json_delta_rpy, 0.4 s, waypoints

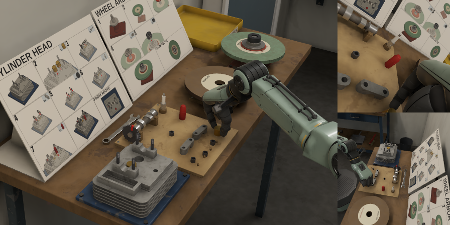R 649 -128 25, -4 -17 -99, 98 -21 0, 11, tips 20 36 149, 20 79 150, 8 52 90, -13 49 80. Camera -163 904 918, 59 -60 -55, -69 -72 5

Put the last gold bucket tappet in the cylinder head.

{"arm": {"position": {"x": 0.1, "y": 0.0, "z": 0.0}, "grip": 0.00, "thumb": {"thumb_x": 1.0, "thumb_y": 9.4, "thumb_z": -1.6}, "index": {"index_x": 1.4, "index_y": -9.4, "index_z": -1.5}, "middle": {"middle_x": 0.0, "middle_y": -1.0, "middle_z": -4.0}, "ring": {"ring_x": 0.0, "ring_y": 0.0, "ring_z": -4.0}}}
